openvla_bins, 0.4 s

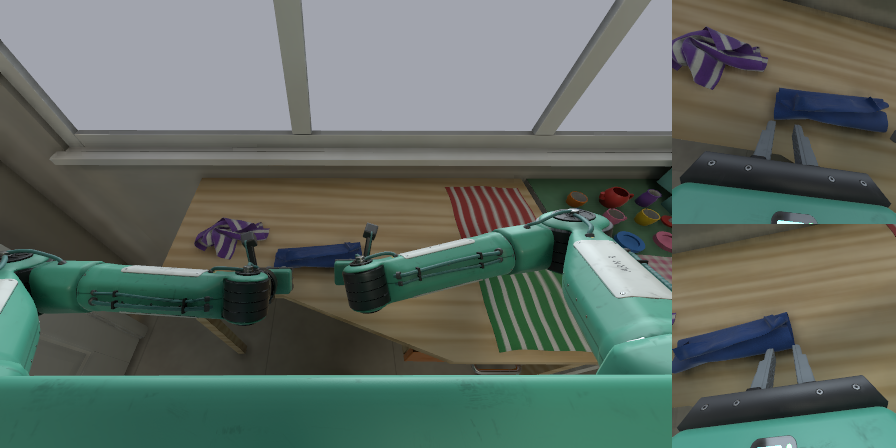R 54 98 666, 2 -3 100, 100 -1 -2, 26. L -146 115 653, 1 -2 100, 100 -1 -1, 26. Base. Head 0 52. Camera 1395, 0 -61 -79

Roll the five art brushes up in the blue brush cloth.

140 121 105 82 127 128 60 120 120 106 82 127 129 60 128 128 128 128 128
